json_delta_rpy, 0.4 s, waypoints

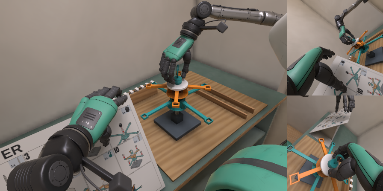R 489 -39 232, 1 0 -100, 2 100 0, 37, tips 15 21 124, 21 73 126, 4 73 125, -12 73 122, -28 75 110. L 406 250 267, 54 -39 -74, -34 70 -62, 96, tips 15 12 123, 21 -106 124, 4 -106 125, -13 -107 122, -28 -104 102. Base. Camera 75 360 565, 70 -43 -57, -57 -82 -9

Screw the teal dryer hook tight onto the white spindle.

{"right": {"position": {"x": -1.9, "y": -1.0, "z": -0.4}, "rotation": {"roll": 0.6, "pitch": 0.5, "yaw": 54.7}, "grip": 0.40, "thumb": {"thumb_x": 0.0, "thumb_y": -0.6, "thumb_z": 0.0}, "middle": {"middle_x": 0.0, "middle_y": 0.4, "middle_z": 0.1}, "ring": {"ring_x": 0.0, "ring_y": 0.4, "ring_z": 0.0}, "little": {"little_x": 0.0, "little_y": 0.2, "little_z": 0.0}}, "left": {"position": {"x": -0.2, "y": 0.5, "z": 0.5}, "rotation": {"roll": -0.1, "pitch": 0.0, "yaw": 0.0}}, "base": {"forward": 0.3, "left": 0.1, "turn_left": 0.0}}
